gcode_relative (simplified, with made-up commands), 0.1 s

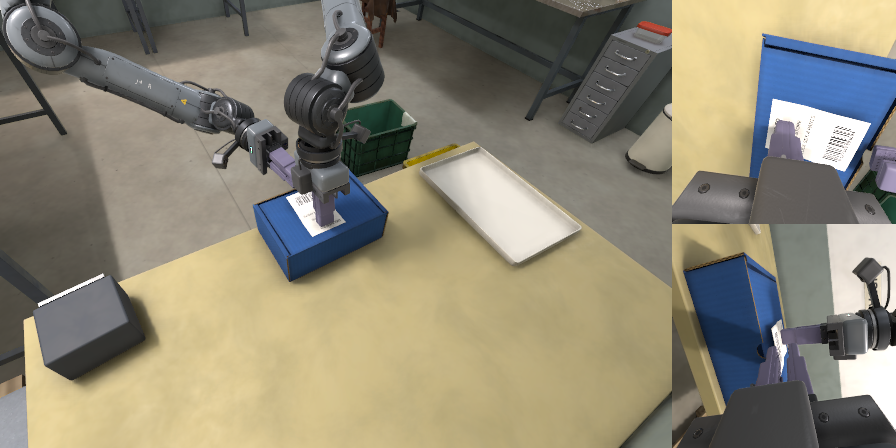R 512 5 100, 96 23 -14, 14 1 99, 12. L 622 8 89, 14 1 -99, -99 -1 -14, 0. Base. Camera 977 -201 555, -54 36 -76, 51 86 4

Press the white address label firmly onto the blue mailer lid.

T1 G91 G1 X-14.9 Y-0.4 Z3.0
T2 G91 G1 X-1.0 Y-0.4 Z5.5 A0.0 B0.0 C0.0 S0.3
